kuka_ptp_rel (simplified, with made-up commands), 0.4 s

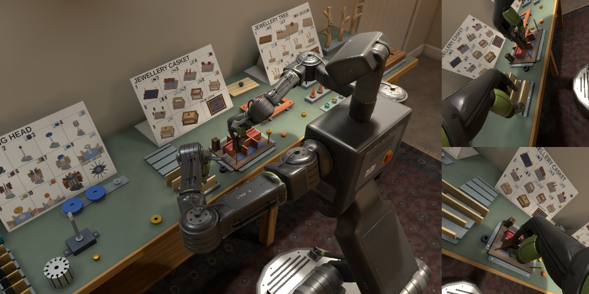R joints 90 3 -94 106 53 -96 104, 418 86 141, 0 -1 -100, 100 -4 0, 10, tips 15 28 124, 16 61 125, 7 45 63, -10 43 56, -22 42 51. L joints 73 87 -80 126 95 -48 -15, 371 279 124, -1 -1 -100, -64 77 0, 18, tips 15 -24 124, 15 -70 126, 7 -43 74, -10 -40 66, -22 -39 60. Torso joints 395. Base. Camera -391 886 1125, 56 -50 -67, -67 -74 -1

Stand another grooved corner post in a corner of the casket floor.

R: PTP_REL {A1 -0.71, A2 -0.09, A3 -0.75, A4 -0.14, A5 -0.93, A6 0.32, A7 0.29}
R: GRIP(0.0)
L: GRIP(18.1)
